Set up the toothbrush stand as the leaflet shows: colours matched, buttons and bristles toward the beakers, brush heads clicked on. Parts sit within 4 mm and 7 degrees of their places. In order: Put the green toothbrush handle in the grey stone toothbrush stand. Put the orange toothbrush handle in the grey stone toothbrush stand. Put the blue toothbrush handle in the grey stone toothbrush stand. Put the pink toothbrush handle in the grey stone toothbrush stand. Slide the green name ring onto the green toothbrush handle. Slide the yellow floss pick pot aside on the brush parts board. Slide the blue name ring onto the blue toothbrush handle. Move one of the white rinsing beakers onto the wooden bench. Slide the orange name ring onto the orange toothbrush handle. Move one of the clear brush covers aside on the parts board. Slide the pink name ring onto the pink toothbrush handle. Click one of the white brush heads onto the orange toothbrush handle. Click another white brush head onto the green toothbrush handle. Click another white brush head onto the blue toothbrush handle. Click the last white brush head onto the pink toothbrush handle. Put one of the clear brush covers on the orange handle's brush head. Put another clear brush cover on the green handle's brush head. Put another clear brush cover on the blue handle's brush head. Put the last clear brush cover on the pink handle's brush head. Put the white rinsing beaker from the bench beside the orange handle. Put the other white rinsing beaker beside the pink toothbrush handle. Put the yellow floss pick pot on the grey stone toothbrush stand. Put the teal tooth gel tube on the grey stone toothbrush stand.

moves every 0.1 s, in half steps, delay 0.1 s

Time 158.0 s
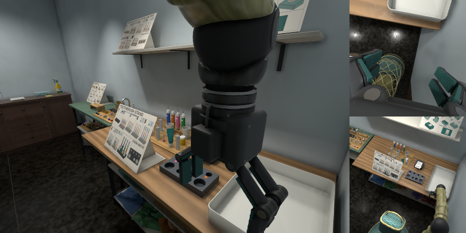C518 R517550301500600500563500423112e456428219

hold
R500496500
R500490500e500490500
R499480501e501480501
R499470501e501470501
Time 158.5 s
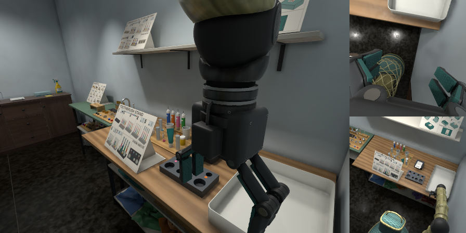C518 R517547301500600500563500423112e456426219

R499464501e500462500
R500456500e499458499
R499448499e496456496
R500448500e496456496
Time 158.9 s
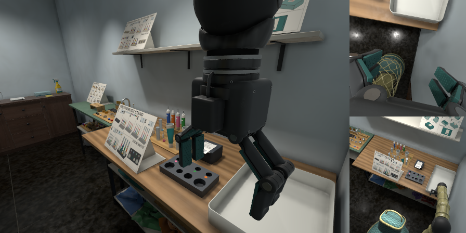C518 R517536300500600500563500423112e455417218

R499456501e500458500
R499460501e501460501
R500460500e500460500
R500460500e500460500
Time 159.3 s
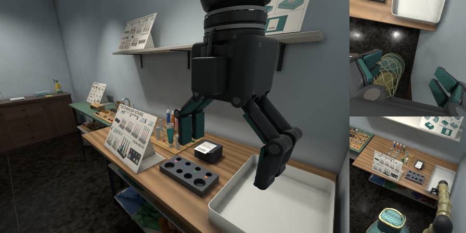C518 R517527301500600500563500423112e455408218

R499460499e500460500
R499460501e500460500
R499458501e500460500
R500460500e500460500
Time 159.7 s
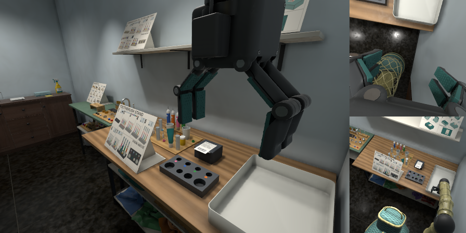C518 R517518301500600500563500423112e455399218

R500462500e501460501
R500462500e501460501
R499458501e499458501
R499458501e499458501
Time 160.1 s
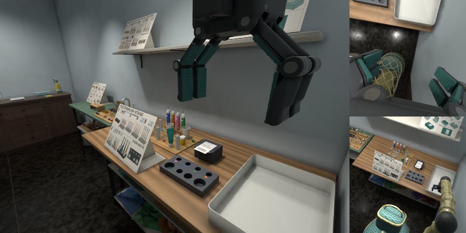C518 R517509301500600500563500423112e455390218

R500458500e500458500
R500458500e500458500
R500458500e500458500
R499458501e500458500
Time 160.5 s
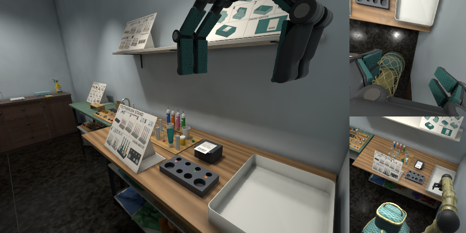C518 R517501301500600500563500423112e455381218

R497460500e500458500
R497460500e500458500
R500462500e501460501
R500470500e504462504
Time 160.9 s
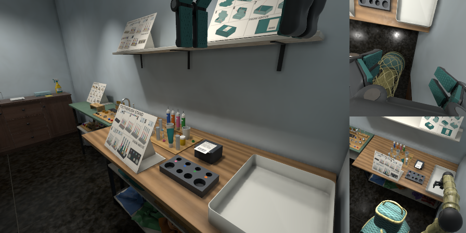C518 R517492300500600500563500423112e455372218

R500480500e504472504
hold
hold
hold
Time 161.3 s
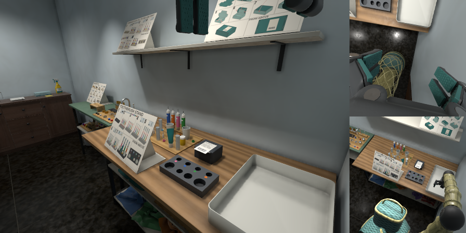C518 R517490300500600500563500423112e456368219

hold
hold
B500500501
B500500505
B500500512
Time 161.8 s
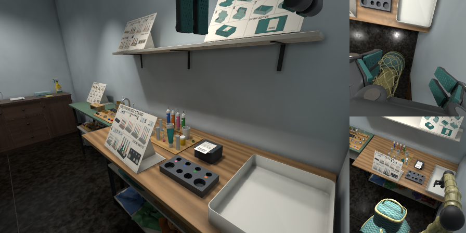C518 R517490301500600500564500423112e456368219

B500500520
B500500527
R499498504 B500500534
B500500541
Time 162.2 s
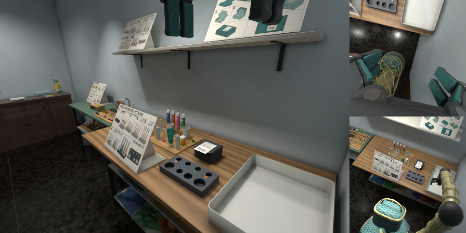C518 R511490313500600500570500428112e457368226

R497500503 B500500548
B500500554
B500500560
B500500565
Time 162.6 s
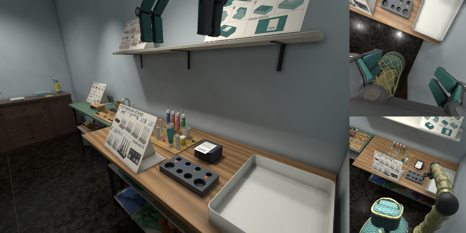C518 R497490335500600500580500441112e458368241

R498498501 B500500569
B500500573
B500500577
R498500501 B500500579
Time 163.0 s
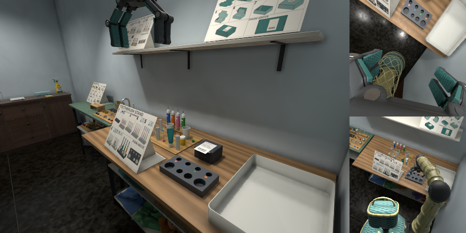C518 R473490361500600500592500460112e456368260

B500500581
R498500501 B500500582
B500500583
B500500583
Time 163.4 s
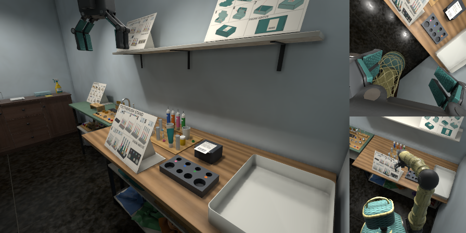C518 R440490383500600500599500484112e448368281

B500500582
B500500580
B500500578
B500500575
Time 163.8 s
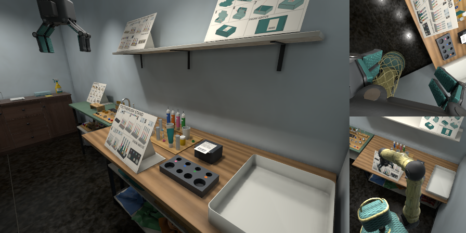C518 R398490396500600500599500512112e435368299

B500500571
B500500566
B500500562
B500500557
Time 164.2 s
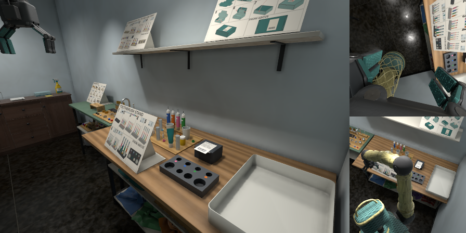C518 R366490398500600500595500531112e422368311

B500500551
R503498499 B500500544
B500500538
B500500531
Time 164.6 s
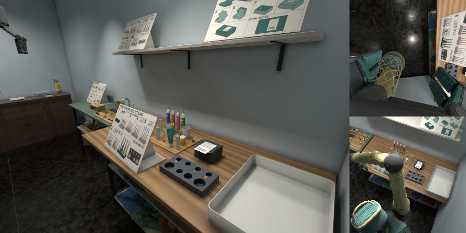C518 R348490397500600500591500542112e412368317

B500500524
B500500516
R503500499 B500500508
B502500502
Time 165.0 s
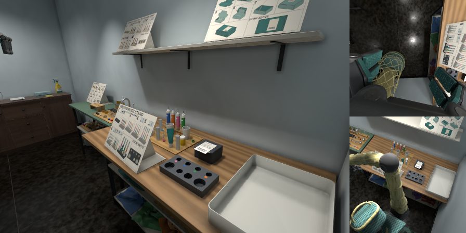C518 R339490395500600500588500547112e408368319

B507500500
B515500500
B523500499
B530500499
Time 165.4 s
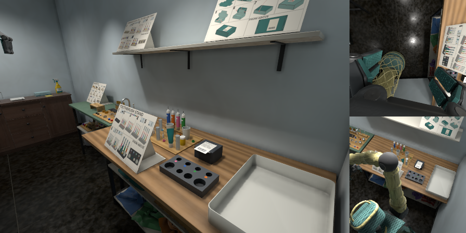C518 R337490400500600500588500547112e405368325

B537500500
B544500500
B550500500
B555500500
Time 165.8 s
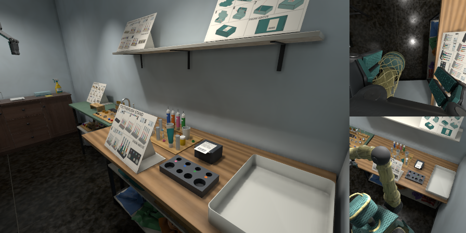C518 R327490420500600500588500547112e396368341

B560500500
B564500500
B566500500
B567500500
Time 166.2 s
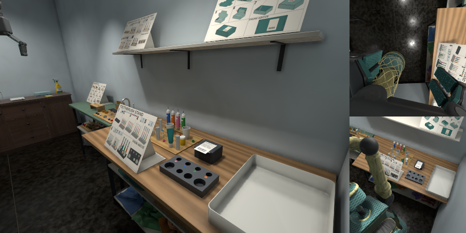C518 R314490445500600500588500547112e383368366

B567500500
B567500500
B566500500
B563500500
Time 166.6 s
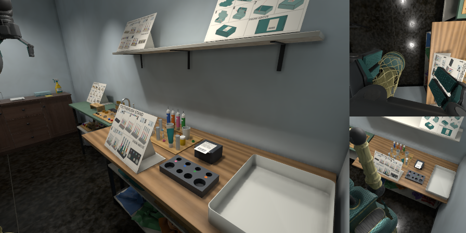C518 R300490471500600500588500547112e370368392

B559500500
B555500500
B551500500
B545500500
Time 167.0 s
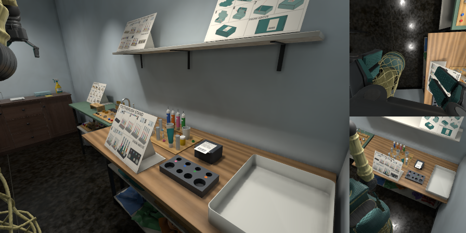C518 R290490490500600500588500547112e358368413

B538500500
B531500500
B523500500
B515500500
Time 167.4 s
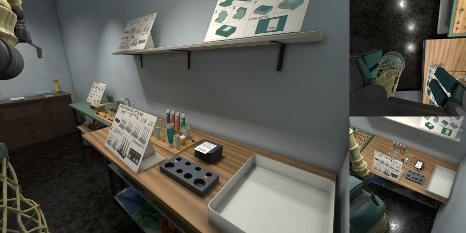C518 R284490502500600499588500547112e352368426

B508500500
B503500497
B503500491
B505500482
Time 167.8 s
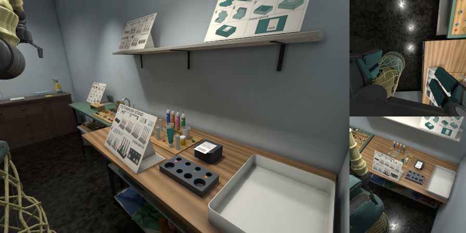C518 R285490505500600500589500545112e351368428

B508500473
B510500466
R502500501 B513499458
R503498499 B516499450
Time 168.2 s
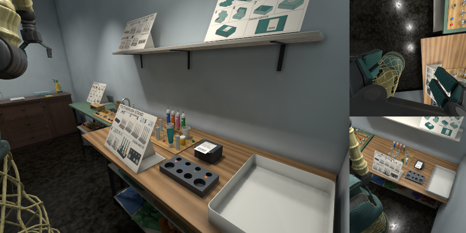C518 R299490511500600500593500536112e357368428

B518499444
B520499439
B522498433
R500500500 B523498428
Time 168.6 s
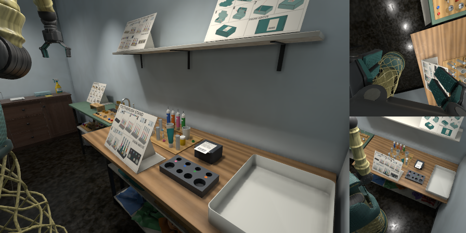C518 R331490520500600500599500515112e368368426

R502500499 B524498426
B525498423
B526498421
R500500500 B527498420
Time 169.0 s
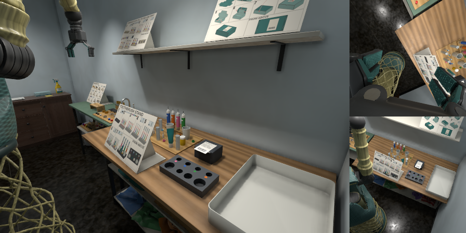C518 R367490521500600500600500492112e382368421

B527498419
B526498419
B525498422
B524498425
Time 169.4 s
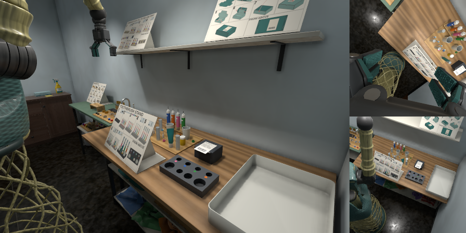C518 R400490515500600500595500470112e393368413

B523498428
B522498432
B521498437
B519498444
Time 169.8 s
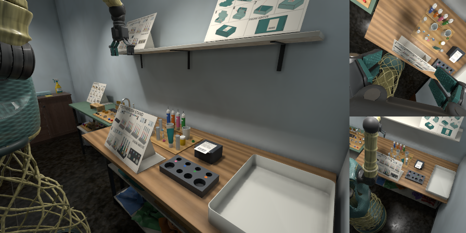C518 R432490500499600500586500449112e402368404

B516499451
R496498500 B514499457
B512499463
B509499471
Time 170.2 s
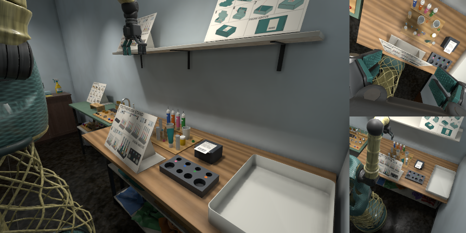C518 R448490490500600500579500439112e406368397

R499500503 B506499480
B503499488
R495498503
hold
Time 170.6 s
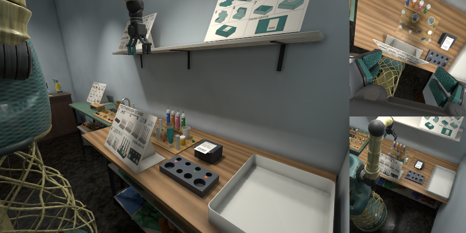C518 R451490488500600500577500436112e407368395

hold
hold
R512524506 B500500500
R525552515
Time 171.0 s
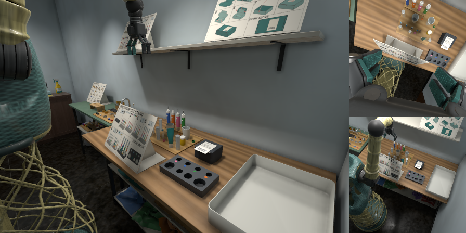C518 R452493488500600500577500436112e408368397

R538576523500502500500
R545590527
R547596526502504499500
R547596526502504499500
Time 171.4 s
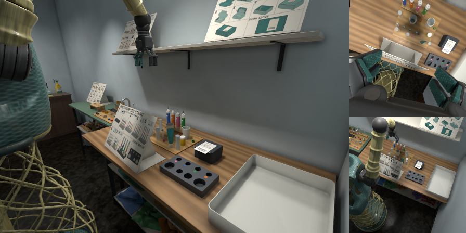C518 R461511493499600500576500435112e419375411

R545594527502504499500
R545596527
R547596526501504497500
R547594526
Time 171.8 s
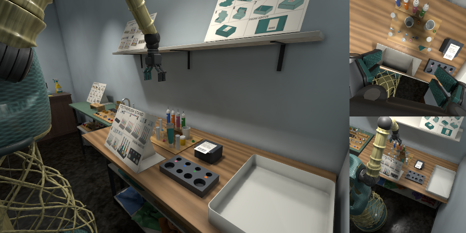C518 R472534500500600499574500433112e430387427

R547594526502504499500
R546594524502504499500e558568552
R543588524
R539578522502502499500
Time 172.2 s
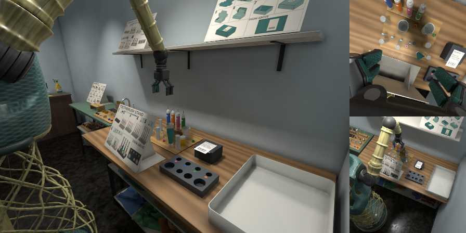C518 R481552505499600499573500432112e442401439

R529556517
R517534510
R506514505
hold
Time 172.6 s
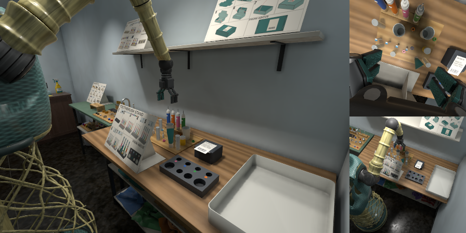C518 R485561507499600500572500431112e447409444

hold
hold
hold
R517510517500502500460
R535520537500502500460
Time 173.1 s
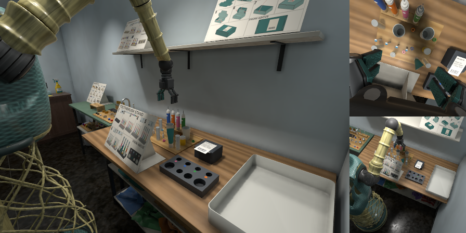C518 R486561508500600500572500431112e448410445

R551532557500500500460
R564540568500502500460
R566542571502502499463
R565538569502502499500
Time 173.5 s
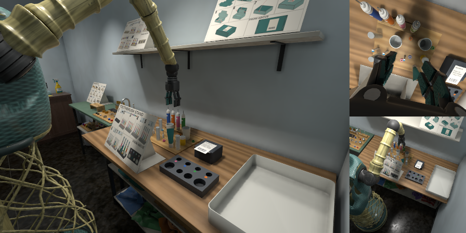C518 R499570523499600500571501430046e454425453

R562536564
R554532557
R540524543
R524514527
